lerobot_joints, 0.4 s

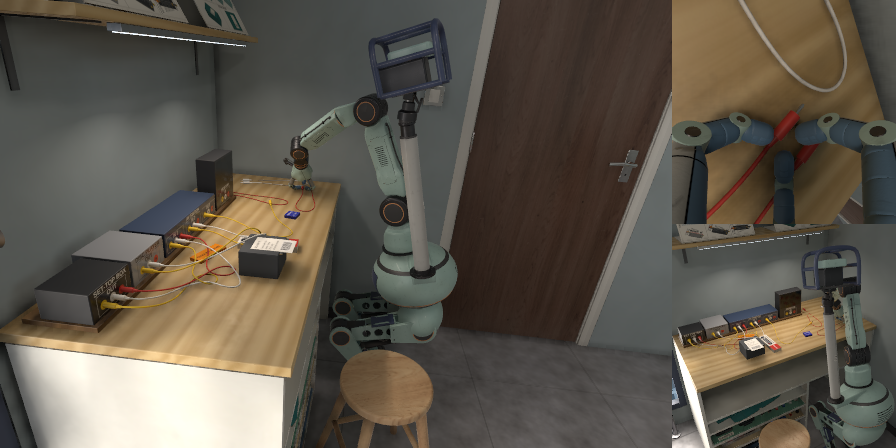R joints 22 3 113 -39 46 157, 394 -283 13, -1 -56 -83, -87 -40 28, 22, tips 0 -19 133, 17 10 133, -16 10 133. Torso joints 18. Base. Camera 155 1435 569, 4 -92 -39, -99 -7 7
{"j1.pos": 21.7, "j2.pos": 3.0, "j3.pos": 112.7, "j4.pos": -38.6, "j5.pos": 45.9, "j6.pos": 156.5, "grip.pos": 15, "thumb_x.pos": 0.0, "thumb_y.pos": -18.6, "thumb_z.pos": 132.5, "index_x.pos": 16.6, "index_y.pos": 9.7, "index_z.pos": 132.6, "middle_x.pos": -16.4, "middle_y.pos": 9.5, "middle_z.pos": 132.6, "t1.pos": 17.9, "forward.pos": 0.0, "left.pos": 0.0, "turn_left.pos": 0.0}

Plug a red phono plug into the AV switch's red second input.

{"j1.pos": 21.5, "j2.pos": 4.5, "j3.pos": 112.3, "j4.pos": -39.2, "j5.pos": 46.0, "j6.pos": 158.7, "grip.pos": 6, "thumb_x.pos": 0.0, "thumb_y.pos": -12.2, "thumb_z.pos": 133.0, "index_x.pos": 10.2, "index_y.pos": 5.3, "index_z.pos": 132.7, "middle_x.pos": -9.7, "middle_y.pos": 5.1, "middle_z.pos": 132.7, "t1.pos": 17.9, "forward.pos": 0.0, "left.pos": 0.0, "turn_left.pos": 0.0}
